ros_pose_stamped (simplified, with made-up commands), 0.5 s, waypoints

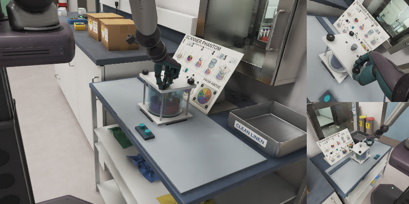R 465 -38 957, 5 3 -100, 90 43 6, 18, tips 15 28 124, 25 60 125, 8 61 125, -10 43 56, -22 42 51. Base. Camera 48 -814 1317, 39 81 -44, 91 -41 6
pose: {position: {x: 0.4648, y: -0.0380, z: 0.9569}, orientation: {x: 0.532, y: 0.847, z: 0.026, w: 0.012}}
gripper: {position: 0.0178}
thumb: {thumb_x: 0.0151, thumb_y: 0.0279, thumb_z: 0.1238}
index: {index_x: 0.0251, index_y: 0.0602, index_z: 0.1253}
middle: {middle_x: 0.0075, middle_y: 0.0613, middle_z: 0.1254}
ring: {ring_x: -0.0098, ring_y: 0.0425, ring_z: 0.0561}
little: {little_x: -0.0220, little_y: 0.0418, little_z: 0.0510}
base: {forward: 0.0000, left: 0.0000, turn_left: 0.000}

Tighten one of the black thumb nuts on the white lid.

pose: {position: {x: 0.4634, y: -0.0359, z: 0.9573}, orientation: {x: 0.605, y: 0.796, z: 0.025, w: 0.013}}
gripper: {position: 0.0024}
thumb: {thumb_x: 0.0257, thumb_y: 0.0560, thumb_z: 0.1128}
index: {index_x: 0.0213, index_y: 0.0458, index_z: 0.1197}
middle: {middle_x: 0.0053, middle_y: 0.0443, middle_z: 0.1170}
ring: {ring_x: -0.0099, ring_y: 0.0425, ring_z: 0.0560}
little: {little_x: -0.0214, little_y: 0.0411, little_z: 0.0513}
base: {forward: 0.0001, left: -0.0001, turn_left: 0.000}
